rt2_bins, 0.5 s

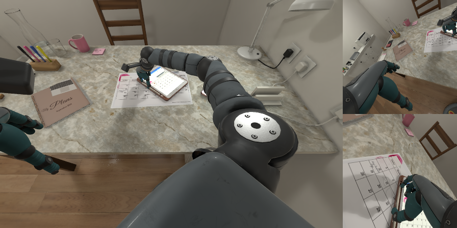R 580 -320 31, -12 2 -99, 97 -19 -12, 43, tips 15 7 118, 15 86 120, 6 44 74, -10 40 66, -21 39 60. L 342 70 283, 0 0 -100, -100 0 0, 96, tips 15 12 123, 21 -106 124, 4 -106 125, -13 -107 122, -28 -104 102. Camera 105 -51 520, 39 -39 -84, -71 -70 0

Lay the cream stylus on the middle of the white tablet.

0 127 128 123 128 128 128 141 128 128 128 128 128 128 128 128 128 128 128 128 128 128 128 128 128 128 128 128 128 0 128 128 128 128 128 128 128 128 128 128 128 128 128 128 128
